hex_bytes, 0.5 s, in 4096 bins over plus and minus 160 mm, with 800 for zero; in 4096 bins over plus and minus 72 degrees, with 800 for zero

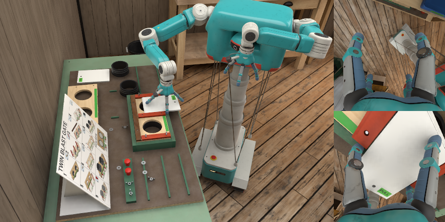R 11 1064 1258, -5 100 -1, -17 0 99, 126, tips 0 -73 123, 91 0 113, 0 73 123, -93 0 111. L 359 841 1202, 0 100 0, -94 0 33, 126, tips 0 73 123, 73 0 123, 0 -73 123, -73 0 123. Base. Camera 1135, 1 67 75, 100 -2 0

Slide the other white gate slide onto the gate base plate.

7957F97F98007F98000008008008008288007D48008008007E48007E3800800800800800800000800800800800800800800800800800800800800800800
